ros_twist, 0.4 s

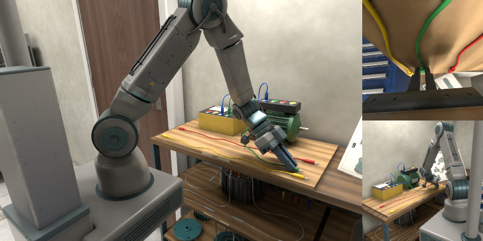R 408 -365 30, -7 -71 -70, 100 -10 0, 11. Camera -292 -500 406, 74 59 -31, 61 -79 -6

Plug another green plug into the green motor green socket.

twist: {linear: {x: 0.000, y: 0.000, z: 0.130}, angular: {x: 0.12, y: -0.14, z: -0.11}}
gripper: {position: 0.000}
